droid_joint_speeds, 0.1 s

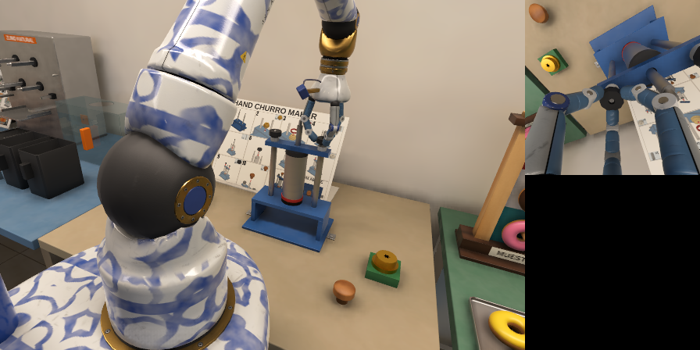R joints 12 29 7 88 -4 64 -37, 556 -63 272, 0 0 -100, 84 54 0, 25, tips 0 -21 146, 17 10 146, -18 10 146. Torso joints 578. Base. Camera -162 -204 511, 83 34 -44, 40 -91 5

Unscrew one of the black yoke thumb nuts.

[0.31, 0.01, 0.46, 0.03, -0.26, -0.02, -2.04, 0.93, 0.000, 0.000, 0.000, 0.000, 0.000, 0.000, 0.000, 0.000, 0.000, 0.000, 0.000, 0.000, 0.00]
